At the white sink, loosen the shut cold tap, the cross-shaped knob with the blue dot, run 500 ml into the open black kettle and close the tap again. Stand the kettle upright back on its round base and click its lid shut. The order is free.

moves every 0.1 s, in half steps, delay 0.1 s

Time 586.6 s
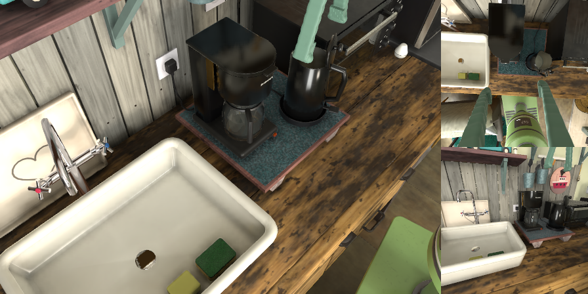C553 R550636425500600500558500582140e630557371

hold
R502506506502502504500
R505514514505506508500
R512524525511510515500
R516534535515514521500
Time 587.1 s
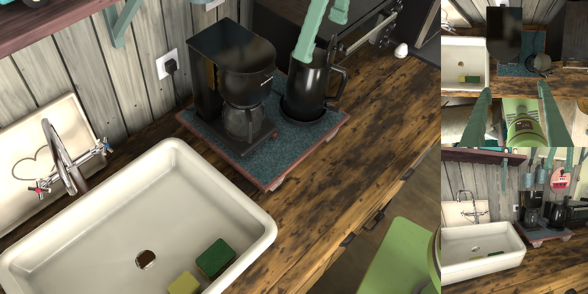C553 R551640429494600504561500579140e635555369

R518538539516518525500
R520538539518518525500
R522540535518516525500
R524540536516516525500
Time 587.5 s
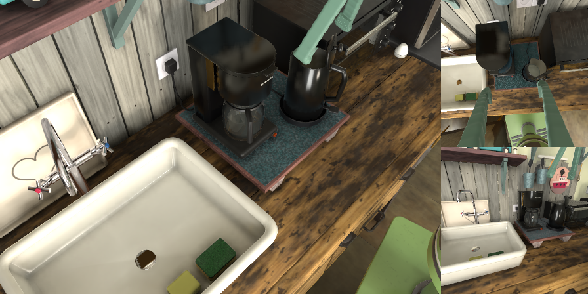C553 R556648437477595519571503571140e648550362

R526540536516518525500
R528540536518518525500
R530542534521514523500
R534546536523512519500
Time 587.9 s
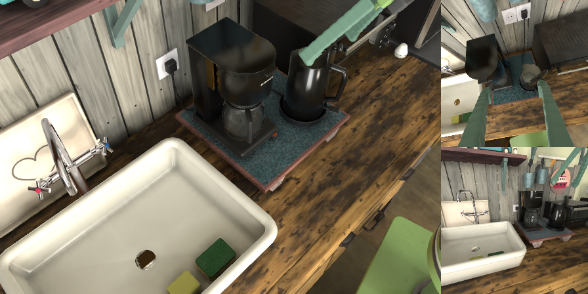C553 R562658445462586535578509562140e657548356

R536546534527504514500
R536542530530492508500
R537538524530484504500
R537536524530482500500
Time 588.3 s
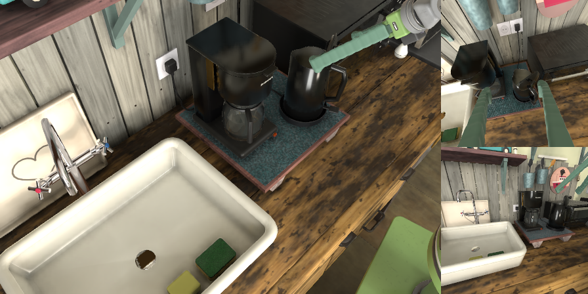C553 R570668451454574550575502566140e660548354

R539534524526478500500
R541536523522474501500
R547542521518468503500
R547544519512468507500
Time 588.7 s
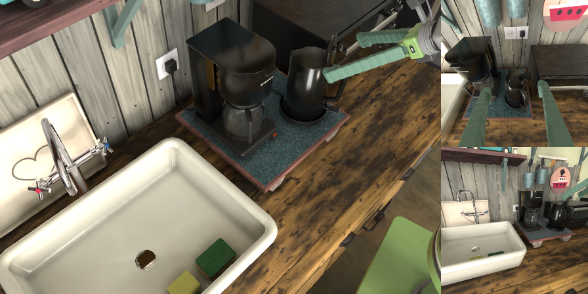C553 R579676456443564551560490579140e658548361

R545542515505472512500
R547542511499476516500
R540534508495482516500
R526522504493488514500
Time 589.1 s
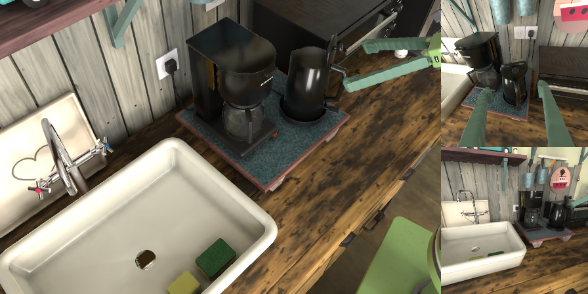C553 R589685458427557539545497589140e659553381

R514512501496494508500
hold
R500502500500500500500
hold
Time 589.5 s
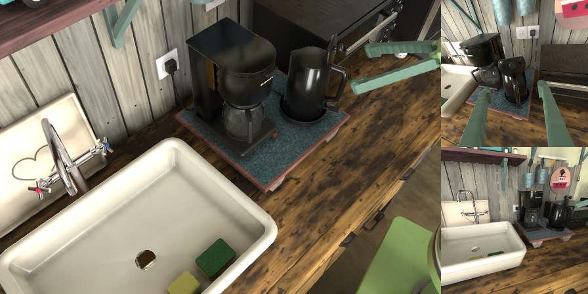C553 R591687458424555536543500590140e661555386

R500500500
R492504503
R477514511502500502500
R463526520
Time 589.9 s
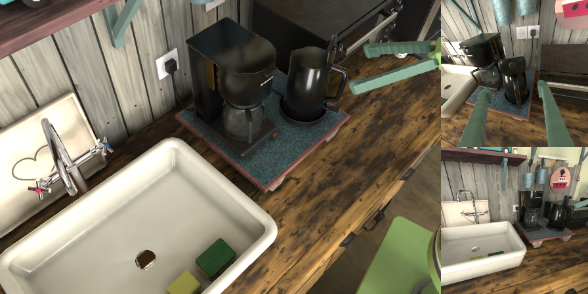C553 R588688459424554536543500590140e659556389

R450534525502498502500
R444538525502496504500
R440540526
R442540528502498504500
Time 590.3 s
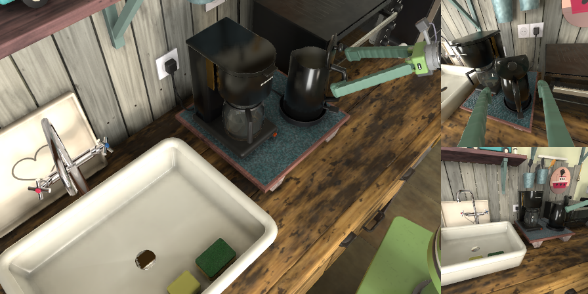C553 R576696465422552535541500591140e651564401

R444538525
R454532523502500502500
R463524518502500502500
R469520512
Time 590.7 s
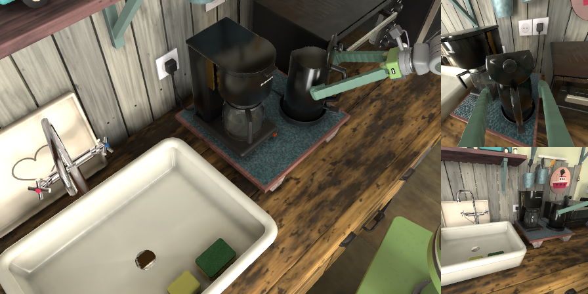C553 R566704470421550534540500592140e643572409

R471518512
R475516510500500500500
R477514511
R484510507
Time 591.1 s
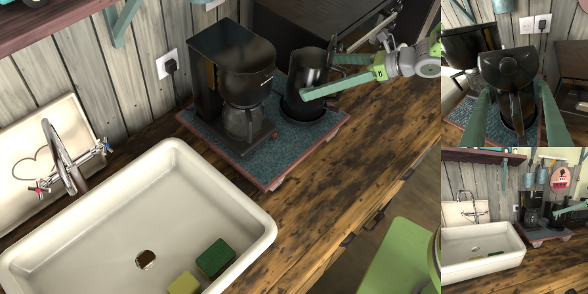C553 R560707472421550534540500592140e639576412

hold
hold
R502500498500500500460
R500500500500500500460
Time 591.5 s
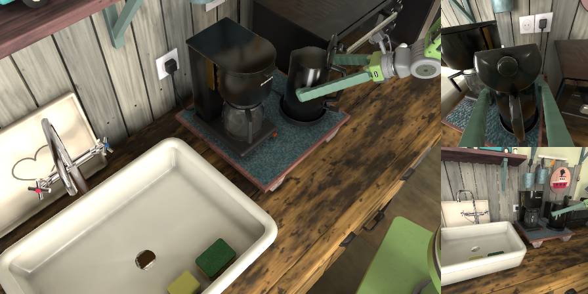C553 R559708473421550534540500592140e638576412

R500500500500500500460
hold
R500500500500500500460
R500500500500500500460
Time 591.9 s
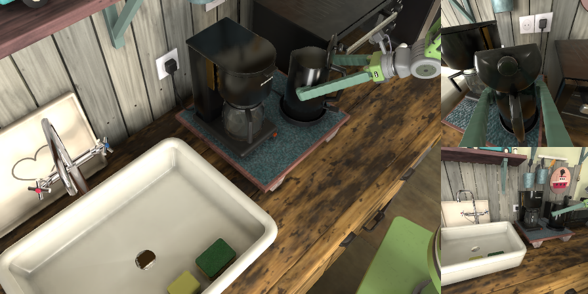C553 R559708473421550534540500592122e638576412

R500500500500500500460
R500500498500500500490
R500500498500500500490
R500500498500500500490
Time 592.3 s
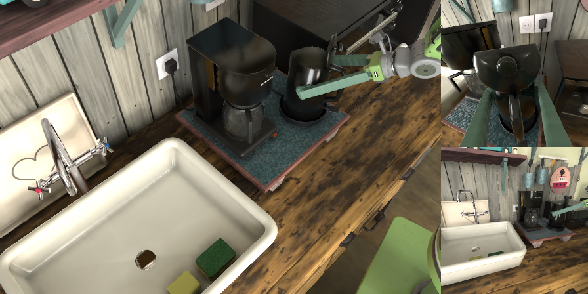C553 R559708473421550534540500592119e638576412

hold
hold
hold
hold
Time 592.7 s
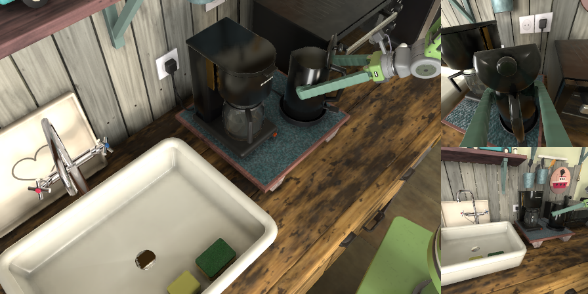C553 R559708473421550534540500592119e639576412

R502488498
R504476496
R504460496
R504456496
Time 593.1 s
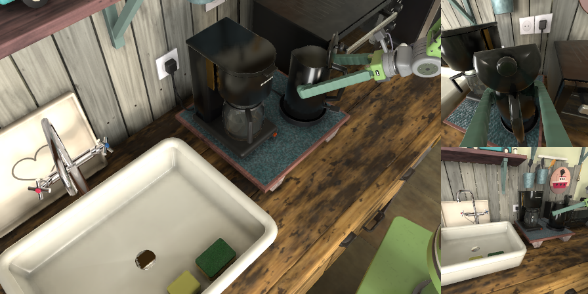C553 R559704472421550534540500592119e640573410

R506458496
R506466496
R504480498
R502492500
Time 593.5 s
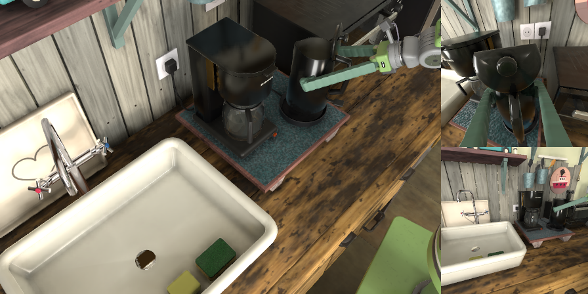C553 R560698471421550534540500592119e642569405

hold
hold
R502494498
hold
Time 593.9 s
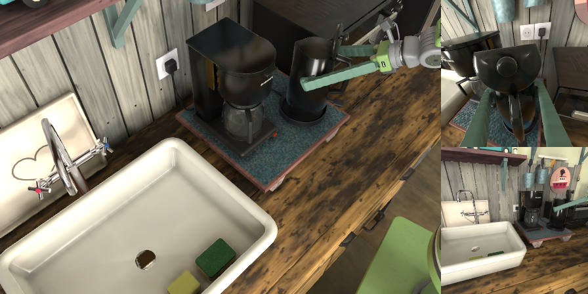C553 R560698471420550534540500592119e642569405

hold
R502494498
hold
hold
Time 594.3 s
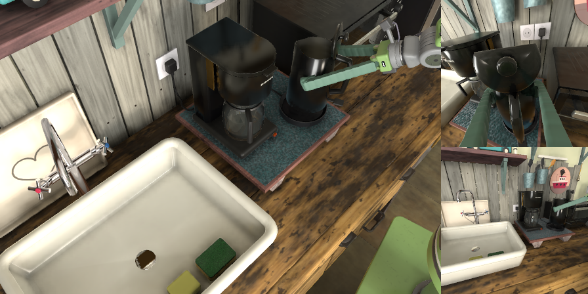C553 R560698471420550534540500592119e642569405

hold
R509494483500496500500
R520490461500494500500
R532486444500490500500
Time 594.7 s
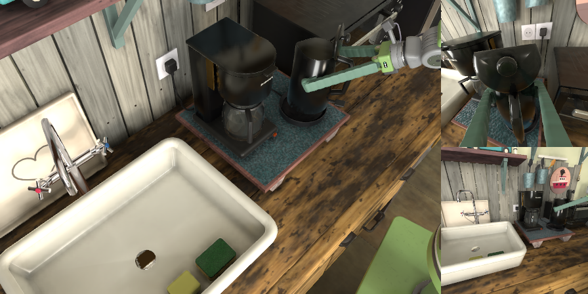C553 R562697468420550533538500593119e644568404

R538488428500486498500
R539488414500482498500
R534486402500478500500
R512486397498476500500
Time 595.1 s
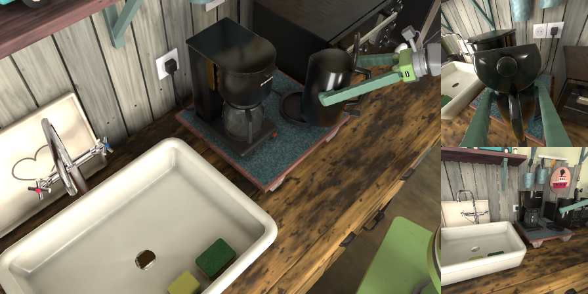C553 R570695449416550522526500597119e650563399

R488490397498474500500
R458494403500476500500
R437496412500480500500
R427496415500482498500
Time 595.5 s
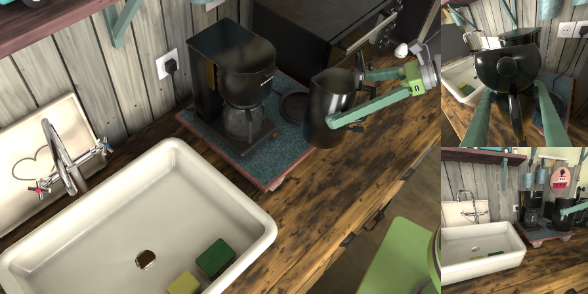C553 R562694429414550508510500600119e646561394

R427496421500484500500
R427496423500486500500
R425496423498488500500
R423496421498490500500
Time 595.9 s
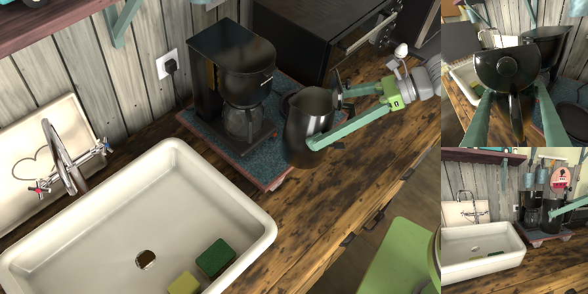C553 R545694412413550500500500600119e636561387

R423496423500492500500
R422496425500494500500
R420496427
R418498431498494500500
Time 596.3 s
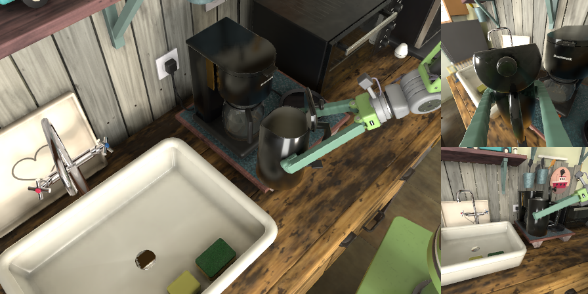C553 R528694396413550497496500600119e625561378

R416496433500492500500
R414496437500492500500
R412496438500492500500
R409496442500492500500
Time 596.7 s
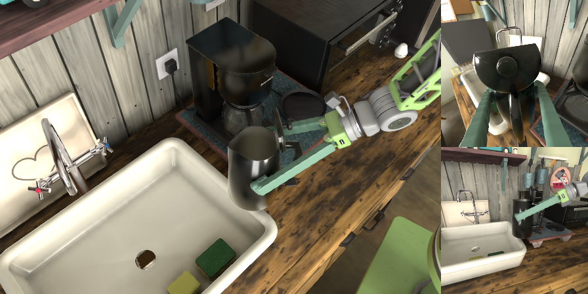C553 R509694382414550492491500600119e615564371

R407496446500492500500
R405494450500492500500
R405494452500492500500
R405496454500492500500
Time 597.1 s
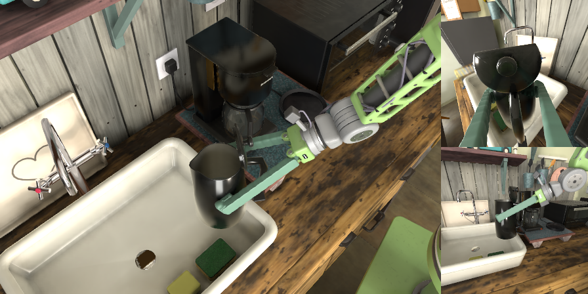C553 R488694370415550487485500599119e606570366

R405498456500492500500
R402504462500494500500
R404512468500496502500
R407520476500496502500
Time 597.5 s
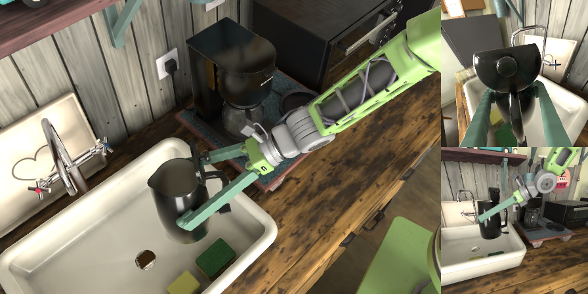C553 R466697362415550483480500598119e594579363

R411526482
R413530489
R416536495
R416538499
